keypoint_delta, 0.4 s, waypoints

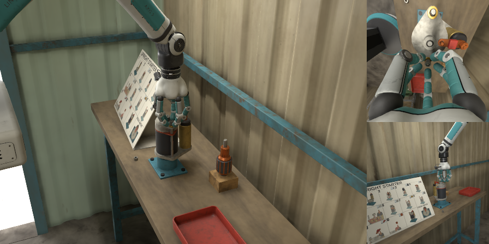R -38 550 1095, 0 100 0, 90 0 -43, 28, tips 0 -21 147, 21 -6 146, 13 18 146, -13 18 146, -20 -7 146. Camera 757, 0 45 89, 100 0 0

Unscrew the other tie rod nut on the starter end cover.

R501500500528499530470499471t500500500i501500500m501500500r500500500l500500500
